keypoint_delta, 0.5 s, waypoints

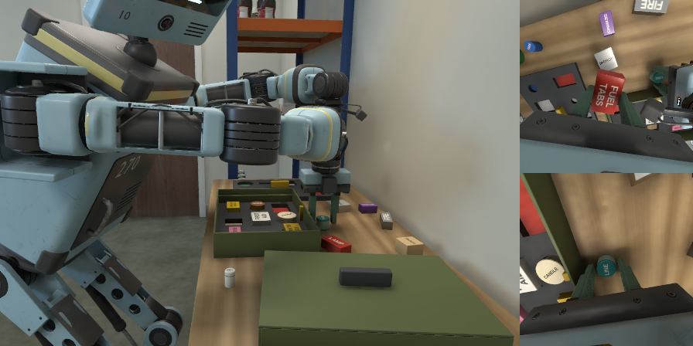R 157 314 842, 0 100 1, 99 0 10, 41. L 185 205 988, 0 100 0, -37 0 -93, 43. Base. Camera 341, 0 23 97, 100 -1 0

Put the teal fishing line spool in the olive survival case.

R500500500512500501488500499 L414517473471500535530500467
